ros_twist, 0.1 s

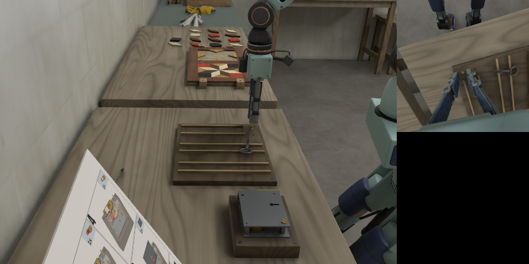R 429 18 61, 0 0 -100, -21 98 0, 22. Base. Camera 376 1044 520, 18 -87 -46, -98 -21 1

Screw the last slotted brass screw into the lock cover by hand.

twist: {linear: {x: 0.000, y: 0.000, z: -0.040}, angular: {x: 0.00, y: 0.00, z: 0.00}}
gripper: {position: 0.022}
cmd_vel: {linear: {x: 0.000, y: 0.000}, angular: {z: 0.00}}
